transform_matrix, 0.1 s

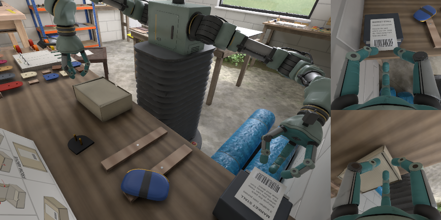R 551 -54 921, 3 0 -100, -84 -54 -3, 30, tips 0 -23 147, 20 12 147, -20 11 147. L 370 681 888, 79 -5 -60, 25 -88 40, 41, tips 0 29 147, 25 -14 146, -25 -14 146. Base. Camera 768 664 1242, -59 -55 -59, -71 70 6
right matrix: 0.544 -0.838 0.032 0.551 -0.839 -0.545 0.003 -0.054 0.015 -0.028 -0.999 0.921; gripper: 0.030; thumb: 0.000 -0.023 0.147; index: 0.020 0.012 0.147; middle: -0.020 0.011 0.147
left matrix: 0.555 0.247 0.795 0.370 0.468 -0.882 -0.052 0.681 0.688 0.401 -0.605 0.888; gripper: 0.041; thumb: 0.000 0.029 0.147; index: 0.025 -0.014 0.146; middle: -0.025 -0.014 0.146
base: 0.000 0.000 0.000

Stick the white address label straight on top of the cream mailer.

right matrix: 0.545 -0.838 0.032 0.551 -0.839 -0.545 0.003 -0.054 0.015 -0.028 -0.999 0.922; middle: -0.020 0.012 0.147
left matrix: 0.551 0.250 0.797 0.382 0.469 -0.882 -0.047 0.683 0.691 0.399 -0.603 0.887; gripper: 0.042; index: 0.025 -0.014 0.147; middle: -0.025 -0.015 0.146
